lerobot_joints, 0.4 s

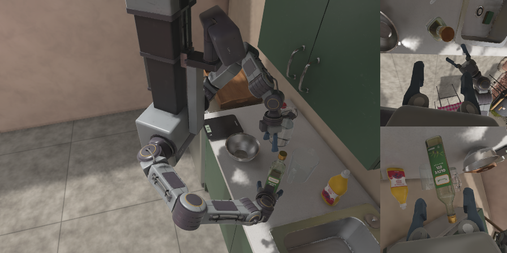R joints 105 36 54 90 2 -37 -98, 450 -41 197, 1 86 -50, -100 1 0, 72. L joints 145 16 62 94 57 -44 -150, 399 52 353, 17 -22 -96, 53 -80 28, 72. Torso joints 601. Base. Camera 439 -660 1101, -34 62 -71, 89 46 -3
{"right_j1.pos": 104.9, "right_j2.pos": 36.0, "right_j3.pos": 54.0, "right_j4.pos": 90.3, "right_j5.pos": 1.8, "right_j6.pos": -36.8, "right_j7.pos": -97.8, "right_grip.pos": 100, "left_j1.pos": 145.0, "left_j2.pos": 15.8, "left_j3.pos": 62.2, "left_j4.pos": 93.8, "left_j5.pos": 56.5, "left_j6.pos": -44.4, "left_j7.pos": -149.8, "left_grip.pos": 100, "t1.pos": 601.3, "forward.pos": 0.0, "left.pos": 0.0, "turn_left.pos": 0.0}

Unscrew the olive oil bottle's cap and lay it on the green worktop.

{"right_j1.pos": 104.1, "right_j2.pos": 35.4, "right_j3.pos": 54.1, "right_j4.pos": 89.7, "right_j5.pos": 1.5, "right_j6.pos": -36.1, "right_j7.pos": -97.7, "right_grip.pos": 100, "left_j1.pos": 143.8, "left_j2.pos": -7.8, "left_j3.pos": 37.6, "left_j4.pos": 69.9, "left_j5.pos": 49.2, "left_j6.pos": -69.1, "left_j7.pos": -164.8, "left_grip.pos": 100, "t1.pos": 601.9, "forward.pos": -0.2, "left.pos": 0.0, "turn_left.pos": 0.0}
